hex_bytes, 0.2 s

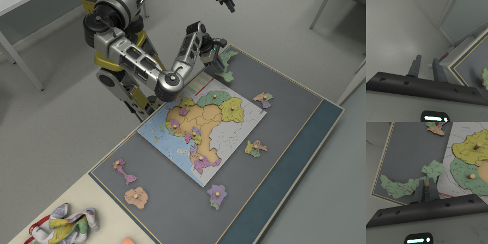R 162 841 758, 55 82 -16, -27 -1 -96, 12. L 235 793 1107, 57 82 -4, -6 0 -100, 30. Base. Camera 917, -1 86 50, 100 1 0

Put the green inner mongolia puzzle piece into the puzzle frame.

813A2F8038148067D1FFF800800800800800800BA5800800800
